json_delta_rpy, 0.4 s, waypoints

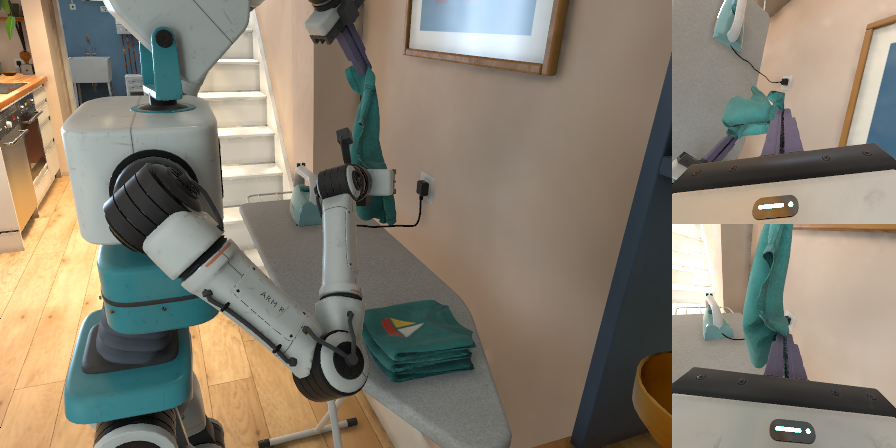R 494 88 1123, 61 76 -23, 79 -61 11, 4. L 482 184 1346, 57 31 -76, 67 36 65, 3. Base. Camera 85 -860 1434, 29 88 -38, 95 -30 2

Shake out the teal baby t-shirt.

{"right": {"position": {"x": -6.1, "y": -29.2, "z": 16.2}, "rotation": {"roll": -9.2, "pitch": -0.7, "yaw": -0.9}, "grip": 0.04}, "left": {"position": {"x": -1.7, "y": 7.2, "z": -12.4}, "rotation": {"roll": -0.7, "pitch": 0.6, "yaw": -4.4}, "grip": 0.01}}
